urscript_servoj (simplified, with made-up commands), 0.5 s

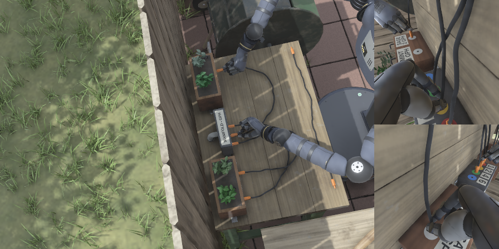R joints 93 47 -116 94 56 -17 -45, 664 -197 49, 83 -15 -53, -3 95 -31, 0, tips 17 36 126, 18 52 126, 6 44 73, -10 40 65, -21 39 58. L joints 72 44 -90 90 69 -17 -63, 671 126 49, 84 -2 -55, 7 99 7, 0, tips 16 -35 125, 17 -52 126, 6 -44 74, -10 -40 66, -21 -39 59. Torso joints 680. Base. Camera 764 845 1894, 6 -40 -91, -97 18 -15
right: servoj([1.6207, 0.8211, -2.0323, 1.6443, 0.9850, -0.2942, -0.7813])
right: rq_move(255)
right: set_thumb([0.017, 0.036, 0.126])
right: set_index([0.018, 0.052, 0.126])
right: set_middle([0.006, 0.044, 0.073])
right: set_ring([-0.010, 0.040, 0.065])
right: set_little([-0.021, 0.039, 0.058])
left: servoj([1.2570, 0.7732, -1.5667, 1.5733, 1.2126, -0.2922, -1.1048])
left: rq_move(255)
left: set_thumb([0.016, -0.035, 0.125])
left: set_index([0.017, -0.052, 0.126])
left: set_middle([0.006, -0.044, 0.074])
left: set_ring([-0.010, -0.040, 0.066])
left: set_little([-0.021, -0.039, 0.059])
set_torso([0.680])
set_base([0.000, 0.000, 0.0000])

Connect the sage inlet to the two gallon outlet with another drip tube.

right: servoj([1.7294, 0.7059, -2.2288, 1.5249, 1.1979, -0.1784, -0.9954])
right: set_thumb([0.017, 0.061, 0.117])
right: set_index([0.020, 0.032, 0.117])
right: set_middle([0.007, 0.044, 0.067])
right: set_ring([-0.010, 0.040, 0.059])
right: set_little([-0.020, 0.039, 0.054])
left: servoj([1.3397, 0.7130, -1.6823, 1.4535, 1.4704, -0.2482, -1.4240])
left: set_thumb([0.017, -0.060, 0.116])
left: set_index([0.021, -0.029, 0.116])
left: set_middle([0.006, -0.044, 0.068])
left: set_ring([-0.010, -0.040, 0.060])
left: set_little([-0.020, -0.039, 0.054])
set_torso([0.681])
set_base([0.000, 0.000, -0.0001])
